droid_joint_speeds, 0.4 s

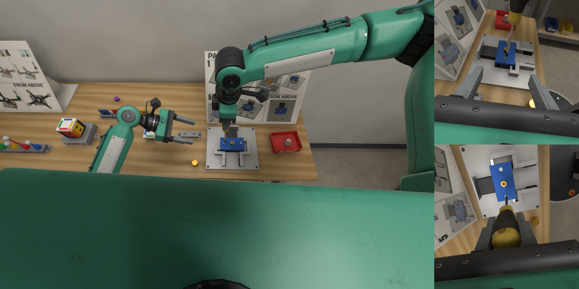R joints 97 19 -105 115 90 -75 3, 445 -5 201, 0 0 -100, -100 -4 0, 33. L joints 1 25 -8 118 84 -81 120, 440 124 130, 5 -90 -44, -100 -5 0, 74. Torso joints 706. Base. Head 4 63. Camera 118 5 676, 45 3 -89, 6 -100 0

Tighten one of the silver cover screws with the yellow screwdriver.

[-0.01, 0.00, 0.02, -0.01, 0.01, -0.02, -2.26, 1.00, 0.00, 0.00, 0.00, 0.01, 0.00, 0.00, 0.01, 0.32, -0.003, 0.000, 0.000, 0.000, 0.00, 0.00]
